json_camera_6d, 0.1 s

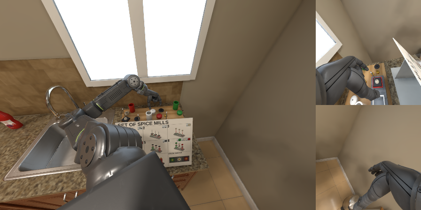R 427 145 57, 0 75 67, 85 -35 40, 81, tips 13 -10 103, 18 89 104, 3 90 105, -11 90 102, -24 88 86. L -16 4 638, 16 88 44, -86 34 -38, 39, tips 12 -4 105, 12 -75 105, 5 -37 62, -8 -34 56, -18 -32 50. Base. Head 58 42. Camera 1619, 0 -75 -67
{"right": {"position": [0.427, 0.145, 0.057], "rotation": [-0.530, -0.565, 0.633, 0.848, -0.351, 0.396], "gripper": 0.081, "thumb": [0.013, -0.010, 0.103], "index": [0.018, 0.089, 0.104], "middle": [0.003, 0.090, 0.105], "ring": [-0.011, 0.090, 0.102], "little": [-0.024, 0.088, 0.086]}, "left": {"position": [-0.016, 0.004, 0.638], "rotation": [0.492, 0.322, -0.809, -0.857, 0.345, -0.384], "gripper": 0.039, "thumb": [0.012, -0.004, 0.105], "index": [0.012, -0.075, 0.105], "middle": [0.005, -0.037, 0.062], "ring": [-0.008, -0.034, 0.056], "little": [-0.018, -0.032, 0.050]}, "base": [0.000, 0.000, 0.000], "head": [1.014, 0.727]}

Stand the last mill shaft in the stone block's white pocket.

{"right": {"position": [0.427, 0.145, 0.057], "rotation": [-0.530, -0.566, 0.632, 0.848, -0.352, 0.396], "gripper": 0.081, "thumb": [0.013, -0.010, 0.103], "index": [0.018, 0.089, 0.104], "middle": [0.003, 0.090, 0.105], "ring": [-0.011, 0.090, 0.102], "little": [-0.024, 0.088, 0.086]}, "left": {"position": [-0.079, 0.006, 0.677], "rotation": [0.600, 0.263, -0.755, -0.777, 0.416, -0.473], "gripper": 0.039, "thumb": [0.012, -0.005, 0.105], "index": [0.012, -0.075, 0.105], "middle": [0.005, -0.037, 0.062], "ring": [-0.008, -0.034, 0.055], "little": [-0.017, -0.032, 0.051]}, "base": [0.000, 0.000, 0.000], "head": [1.013, 0.727]}
